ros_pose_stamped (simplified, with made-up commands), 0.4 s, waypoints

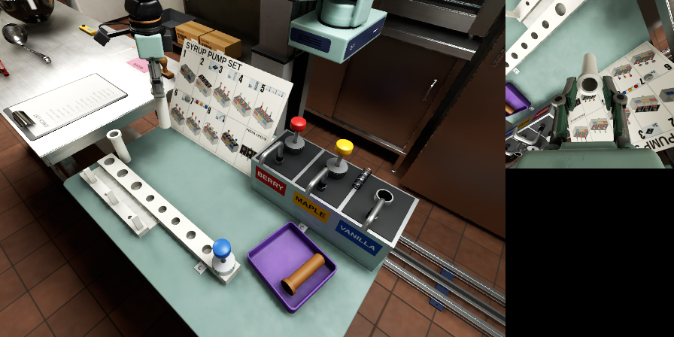R -59 -735 268, -3 -6 -100, -83 55 -1, 38. Base. Camera 497 -1040 634, -42 52 -75, 76 65 2
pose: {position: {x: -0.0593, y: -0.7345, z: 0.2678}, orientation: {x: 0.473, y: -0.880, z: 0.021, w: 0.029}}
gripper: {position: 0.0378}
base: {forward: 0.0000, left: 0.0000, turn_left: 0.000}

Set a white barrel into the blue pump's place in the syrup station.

pose: {position: {x: 0.0838, y: -0.6996, z: 0.3283}, orientation: {x: 0.517, y: -0.854, z: 0.047, w: 0.033}}
gripper: {position: 0.0314}
